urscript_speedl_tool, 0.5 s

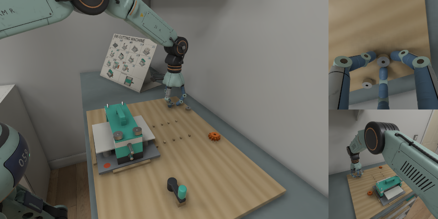R 49 362 714, 0 100 0, 49 0 87, 32, tips 0 -24 146, 21 12 147, -21 12 147. Base. Camera 1237, 1 49 87, 100 -3 0

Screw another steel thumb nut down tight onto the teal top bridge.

speedl(in_tool([0.000, 0.000, 0.002, -0.01, 0.01, 0.00]), a=5)
rq_move(215)
set_thumb([0.000, 0.007, 0.000])
set_index([-0.011, -0.004, 0.000])
set_middle([0.009, -0.006, 0.001])
set_base([0.000, 0.000, 0.000])
